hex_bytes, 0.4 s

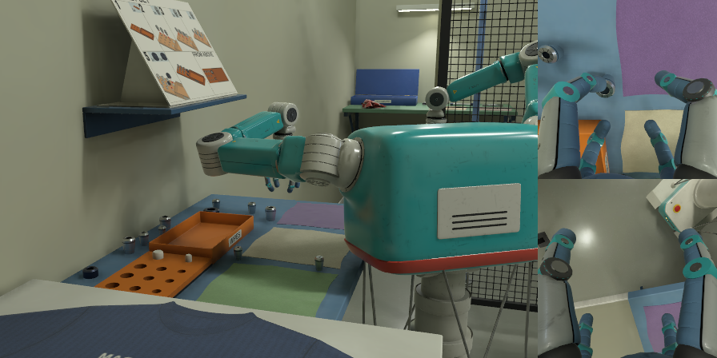R 503 346 1681, 0 100 0, -97 0 -24, 126, tips 0 -73 123, 72 0 123, 0 72 123, -72 0 123. L 40 382 1615, 0 100 0, 89 -1 46, 71, tips 0 46 124, 38 0 124, 0 -38 124, -38 0 124. Base. Camera 488, 0 22 98, 100 1 0

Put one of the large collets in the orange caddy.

8008008008008008000008008008008008008008008008008008008008008008008008008009828007A57ED78E8007E18008727E18728007E1800800800
